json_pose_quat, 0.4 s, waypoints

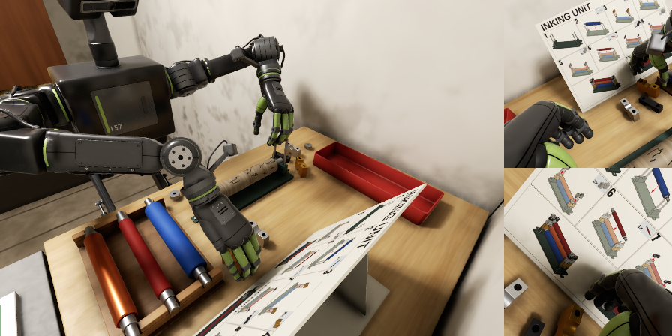R 630 -11 885, 0 0 -100, 99 16 0, 75, tips 15 2 124, 21 92 126, 4 92 125, -13 92 122, -27 92 108. L 465 222 1001, -3 -31 -95, -99 12 -1, 51, tips 15 -16 124, 21 -81 125, 4 -83 125, -13 -83 122, -28 -85 109. Base. Camera 867 -193 1321, -59 55 -60, 67 75 3
{"right": {"position": [0.630, -0.011, 0.885], "rotation": [0.001, 0.648, 0.762, -0.001], "gripper": 0.075, "thumb": [0.015, 0.002, 0.124], "index": [0.021, 0.092, 0.126], "middle": [0.004, 0.092, 0.125], "ring": [-0.013, 0.092, 0.122], "little": [-0.027, 0.092, 0.108]}, "left": {"position": [0.465, 0.222, 1.001], "rotation": [0.114, 0.654, -0.740, 0.108], "gripper": 0.051, "thumb": [0.015, -0.016, 0.124], "index": [0.021, -0.081, 0.125], "middle": [0.004, -0.083, 0.125], "ring": [-0.013, -0.083, 0.122], "little": [-0.028, -0.085, 0.109]}, "base": [0.000, 0.000, 0.000]}

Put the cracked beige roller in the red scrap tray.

{"right": {"ring": [-0.013, 0.093, 0.122], "little": [-0.027, 0.094, 0.108]}, "left": {"position": [0.455, 0.168, 0.938], "rotation": [0.152, 0.690, -0.692, 0.147], "gripper": 0.054, "thumb": [0.015, -0.012, 0.124], "middle": [0.004, -0.081, 0.125], "little": [-0.027, -0.084, 0.109]}}
